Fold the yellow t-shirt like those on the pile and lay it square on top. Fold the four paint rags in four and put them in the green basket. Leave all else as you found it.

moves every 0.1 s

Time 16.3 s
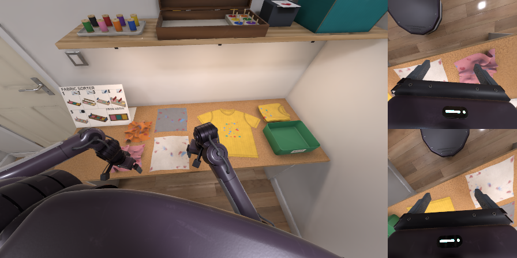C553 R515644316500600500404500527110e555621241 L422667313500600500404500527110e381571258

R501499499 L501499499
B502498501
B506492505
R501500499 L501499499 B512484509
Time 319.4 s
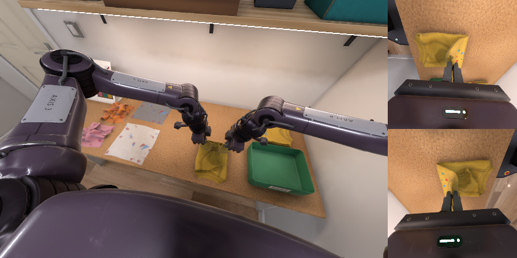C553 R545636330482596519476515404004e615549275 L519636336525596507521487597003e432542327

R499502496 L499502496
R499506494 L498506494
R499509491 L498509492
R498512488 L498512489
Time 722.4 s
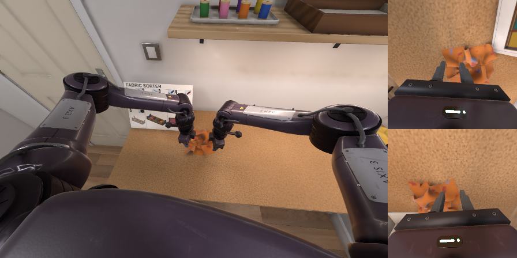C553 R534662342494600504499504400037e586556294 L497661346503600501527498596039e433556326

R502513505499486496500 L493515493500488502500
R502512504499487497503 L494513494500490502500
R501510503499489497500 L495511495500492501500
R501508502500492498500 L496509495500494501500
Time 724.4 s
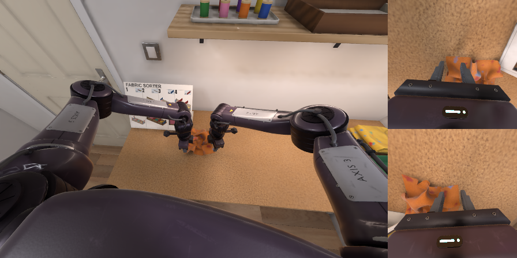C553 R535669345500600501521501402040e577559297 L494669344500600501509499600039e433561326

R501505499 L500505499
R500507499 L501508498
R500509498 L501510498
R499511497 L501511498
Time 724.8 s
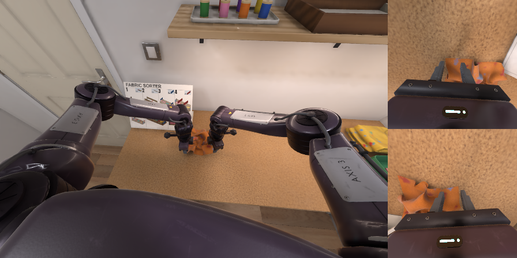C553 R535673345500600501522501402040e575561297 L494673344500600501509499600039e434563326

R499512498501500500500 L501511498
R500512498 L501511499
R501510498 L501510499
R500508498 L501508499
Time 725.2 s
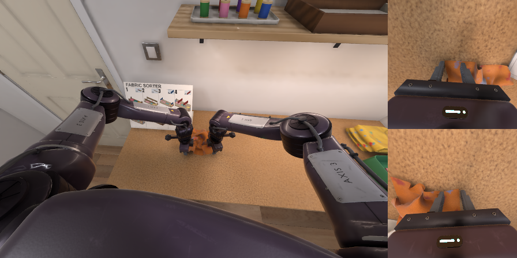C553 R535678344500600502521502402040e574565296 L494678344500600501509499600039e435566325

R500506498 L501506499
R500503499 L501503498
R501502498 L500502498
hold
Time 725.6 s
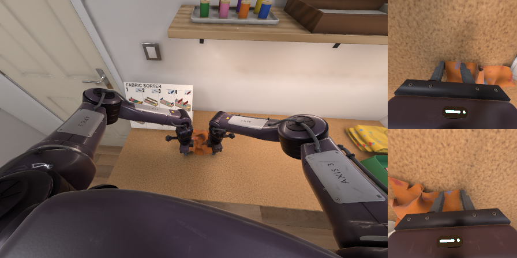C553 R535680345500600502521502402040e573566297 L494680344500600502509498600040e436567326

hold
hold
R501502499500500500496 L500502499500500500496
hold
hold
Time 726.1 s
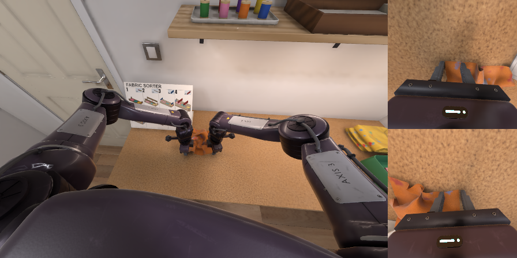C553 R535680345499600503522503402037e573566297 L494680344501600503509497600037e436567326

hold
hold
hold
R501502498499500500495 L500502498499500501495
R500502499 L500502499
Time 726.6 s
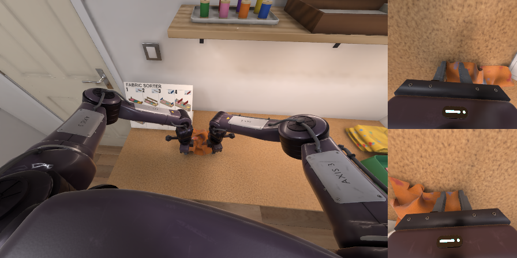C553 R534680345499600503522503402031e573566296 L494680345500600503509497600031e436567326

R500502499499500500495 L500502499499500500495
R500502500 L500502500
R500502500500500500495 L500502500499500500494
R500502501 L500502501
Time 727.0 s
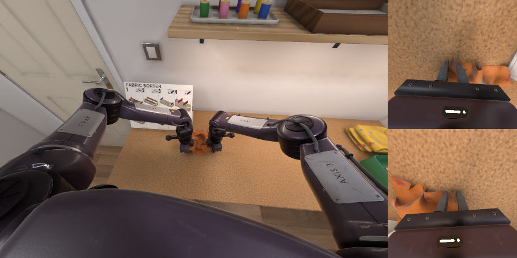C553 R534680346499600503522503402021e572566297 L494680345500600502509498600020e436567326

R500502500499500500495 L500502501499500500495
R500502501 L500502502
R500502501500500500495 L500502502500500500494
R500501502 L500502503
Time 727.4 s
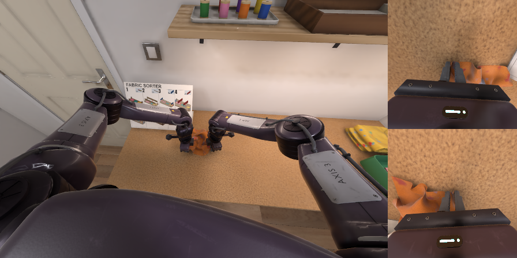C553 R534680347499600503522503402010e571567297 L495679346501600502509498600011e437567326

R500501501500500500497 L500501503500500501497
R500501502 L500501504
R500501501500500500495 L500501503500500500495
R500501501 L500501503
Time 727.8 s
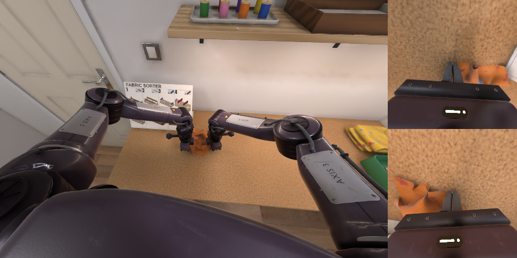C553 R534679348499600502522503402002e570567297 L495679347500600501509499600002e438567326

R500501501 L500501502
R500501502 L500501502
L500501502
R500500500 L500501502
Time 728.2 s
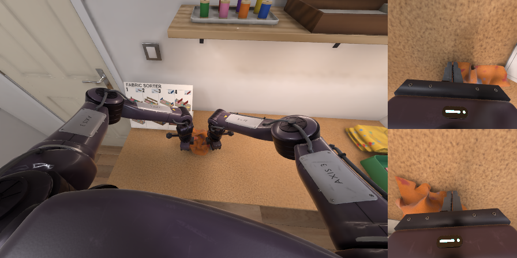C553 R534679349499600502522503402002e569567297 L495679348500600501509499600002e438567326

hold
hold
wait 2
L500500500
R501498499500501500500 L500498500
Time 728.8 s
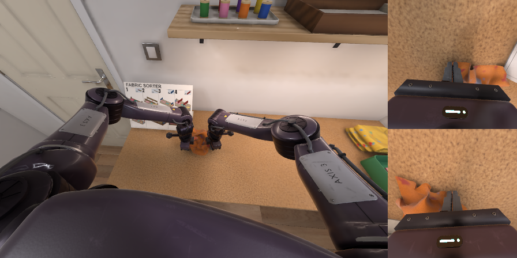C553 R534679349499600502521503402002e569567297 L495679348500600501509499600002e438567326

R501495498500502500500 L500495500e501495501
R502491496499503500500 L500491498e501493502
R503487493499505500500e506490501 L500487496
R504484491500506500500 L500484495
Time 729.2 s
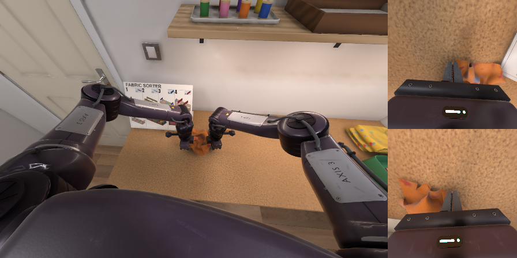C553 R534675347499600502515502401002e572564297 L494675347500600501509499600002e437564326

R506479490500507500500 L500479494
R507476488500507500500 L501476492
R509473486500507500500 L501473491
R510471484499508500500 L501471489
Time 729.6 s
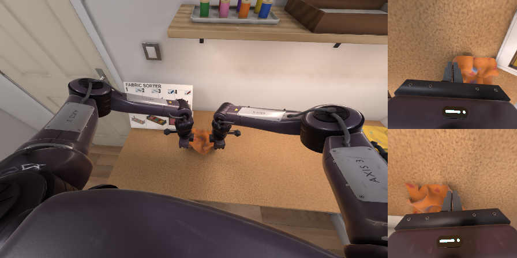C553 R537664342500600502505502400002e582557296 L495664344500600502509498600002e433559326

R511469482499508500500 L502468487
R512468480500507500500 L502468485
R512468479500507500500 L502468484e495483500
R512469479499507500500 L503469483
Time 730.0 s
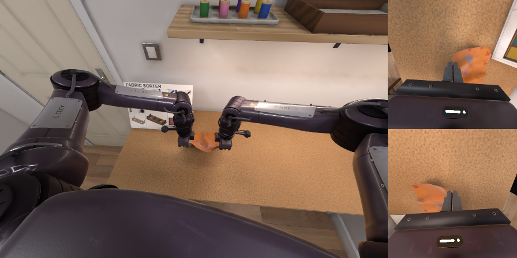C553 R542652335500600502495502400002e594550292 L495652339500600502509498600002e429553326

R513470479499504500500 L504469483
R512470479e519481488 L504470482e502477501
R512469479499501500500e517480488 L505470480e507467501
R513469479e516477487 L507469479e509466500
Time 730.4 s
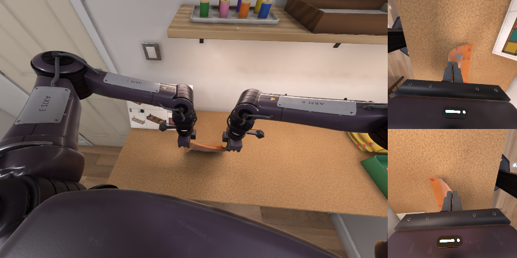C553 R548637325500600502490502400002e603541286 L497637330500600502509498600002e429542326

R512471478499500500500e514474486 L507470478499500500500e508469498
R512473477e512472485 L507472477e508472497
R510476477499500500500e510474484 L505476477e508476497
R509479478e511482485 L504479477499500500500e506481496
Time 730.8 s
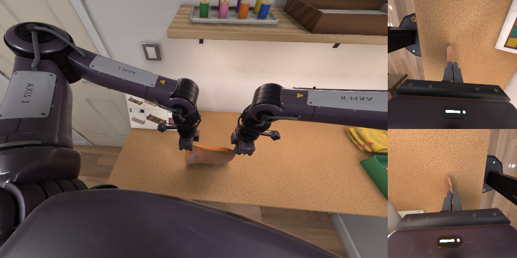C553 R552625316500600501491501400002e609529279 L500625321500600501509499600002e431529325

R507483477e511490486 L503483478e506484496
R506486478e510493487 L502486479e506483496
R505489479e507490488 L501489479e505487497
R504491481e504486489 L500491481
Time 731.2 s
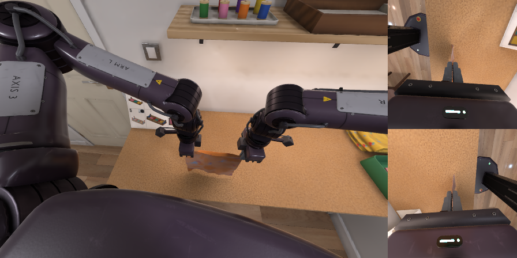C553 R554620306499600501491501400002e614525272 L501620312500600500509500600002e433522323

R503494484e503490491 L499493484
R502496487 L498495488
R502498491 L498498492
R502499495 L499499495
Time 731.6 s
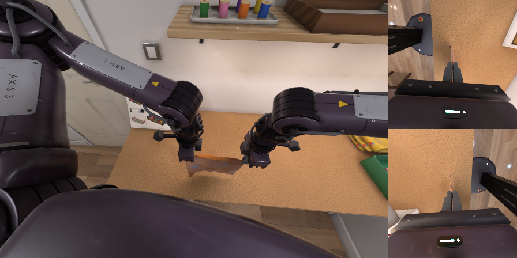C553 R555618302499600501491501400002e615522268 L501618307500600500509500600002e434521323

R502500497 L499500497
hold
R501500499
hold
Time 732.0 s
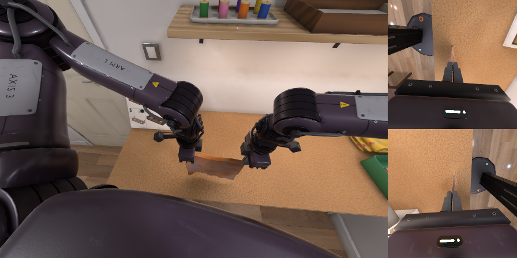C553 R555618301499600500491500400002e616522268 L501618307500600500509500600002e434521323

hold
hold
hold
hold
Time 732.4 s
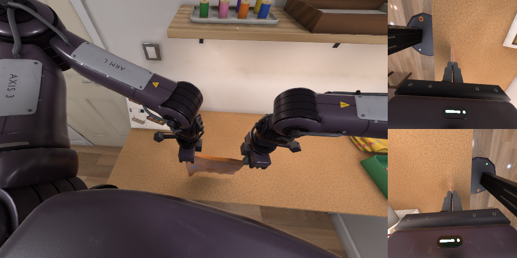C553 R555618301499600500491500400002e616522268 L501618307500600500509500600002e434521323

hold
hold
hold
hold
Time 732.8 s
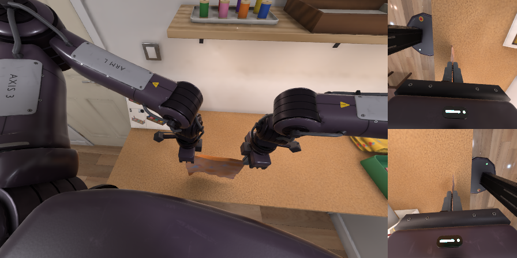C553 R555618301499600500491500400002e616522268 L501618307500600500509500600002e434521323

hold
hold
hold
hold
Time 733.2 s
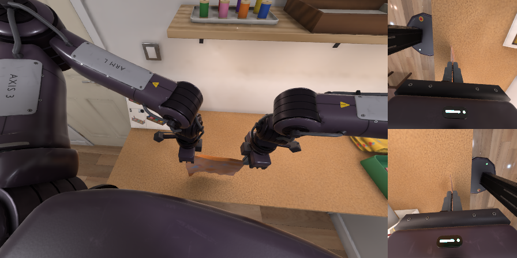C553 R555618301499600500491500400002e616522268 L501618307500600500509500600002e434521323

hold
hold
hold
hold
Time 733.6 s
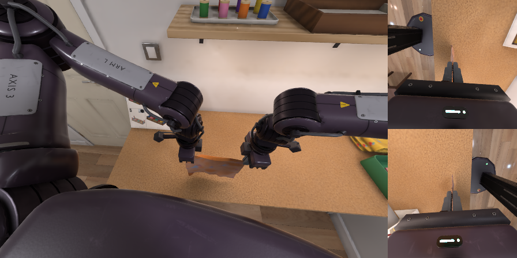C553 R555618301499600500491500400002e616522268 L501618307500600500509500600002e434521323

hold
hold
hold
hold
